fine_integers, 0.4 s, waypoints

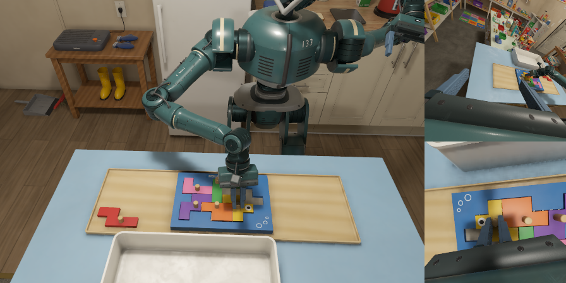R 527 -157 48, 33 5 -94, 13 -99 -1, 13. L 236 331 385, 84 -23 -50, -17 -97 17, 110. Base. Camera 1092 -220 847, -72 -2 -69, -3 100 0
52702,-15661,4815,-30579,-1900,-5312,1344,23648,33061,38528,25321,-910,14272,11000,0,0,0

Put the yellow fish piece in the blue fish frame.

52728,-15645,4723,-30579,-1900,-5312,2844,23677,33041,38528,25320,-906,14269,11000,-3,-14,0
